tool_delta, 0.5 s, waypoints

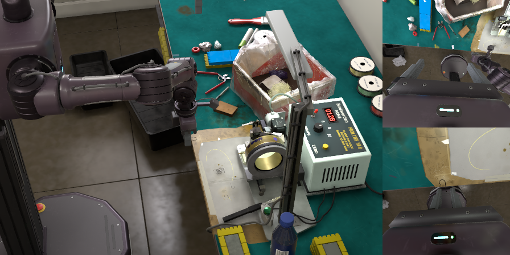R -43 1443 1440, 0 100 0, 16 0 -99, 21. L -10 1080 1686, 0 100 0, 16 0 -99, 110. Camera 1454, -1 70 72, 100 2 0

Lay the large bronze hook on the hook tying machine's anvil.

R500500504500500499497 L500500500500500500500
